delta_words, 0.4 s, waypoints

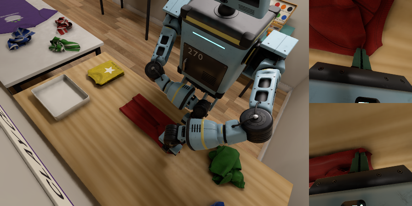R 260 826 449, -16 97 -17, 74 0 -68, 3. L 155 827 355, 9 99 11, 73 1 -68, 3. Base. Camera 844, 8 78 62, 100 -10 0

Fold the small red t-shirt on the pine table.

R left 6 up 12 away 6 tipaway 0 open 3 L left 4 up 12 away 6 tipaway 0 open 3 B500500500
